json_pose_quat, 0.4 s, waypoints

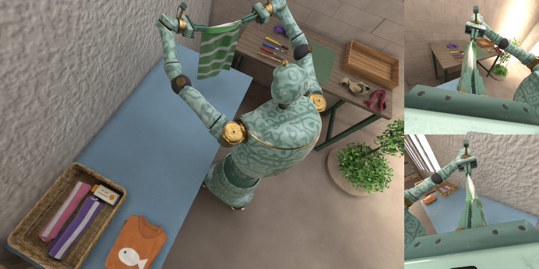R 637 -104 482, 0 97 -24, 100 0 -1, 5. L 635 140 484, -1 -97 -25, -100 0 1, 5. Base. Camera -171 590 1148, 35 -27 -90, -40 -91 12
{"right": {"position": [0.637, -0.104, 0.482], "rotation": [0.436, -0.559, -0.556, -0.434], "gripper": 0.005}, "left": {"position": [0.635, 0.140, 0.484], "rotation": [0.437, 0.559, -0.558, 0.431], "gripper": 0.005}, "base": [0.000, 0.000, 0.000]}

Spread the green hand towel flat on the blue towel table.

{"right": {"position": [0.636, -0.104, 0.482], "rotation": [0.436, -0.558, -0.556, -0.434], "gripper": 0.000}, "left": {"position": [0.634, 0.140, 0.484], "gripper": 0.006}, "base": [0.011, -0.001, 0.244]}
